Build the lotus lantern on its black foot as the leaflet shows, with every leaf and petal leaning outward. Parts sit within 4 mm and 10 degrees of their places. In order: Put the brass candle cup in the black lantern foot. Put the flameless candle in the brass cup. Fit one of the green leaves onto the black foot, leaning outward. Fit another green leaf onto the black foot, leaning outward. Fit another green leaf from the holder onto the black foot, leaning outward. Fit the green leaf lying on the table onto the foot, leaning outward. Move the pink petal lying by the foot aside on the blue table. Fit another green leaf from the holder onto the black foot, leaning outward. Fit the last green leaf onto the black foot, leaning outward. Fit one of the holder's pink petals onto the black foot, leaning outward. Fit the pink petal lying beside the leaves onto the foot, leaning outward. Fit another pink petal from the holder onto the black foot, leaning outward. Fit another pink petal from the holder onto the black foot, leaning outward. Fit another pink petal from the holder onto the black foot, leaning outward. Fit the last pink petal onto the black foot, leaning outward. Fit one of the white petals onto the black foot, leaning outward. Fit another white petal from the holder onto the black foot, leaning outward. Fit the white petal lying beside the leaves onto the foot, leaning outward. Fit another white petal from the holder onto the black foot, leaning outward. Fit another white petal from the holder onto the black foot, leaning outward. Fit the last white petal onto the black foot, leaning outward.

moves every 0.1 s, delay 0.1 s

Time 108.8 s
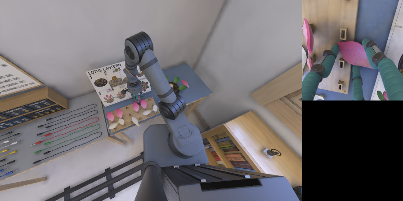C561 R475685353505599487405509530055e490560342 E496561

hold
hold
hold
R500492500
R501482501501501500500
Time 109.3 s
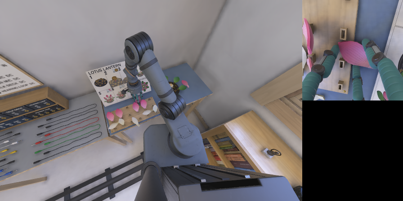C561 R475685353505599487405509530054e491559341 E496561

R506473504503507502500
R512468509505515505500
R520465515506524509500
R526465520507531512500
R531467524507534515500
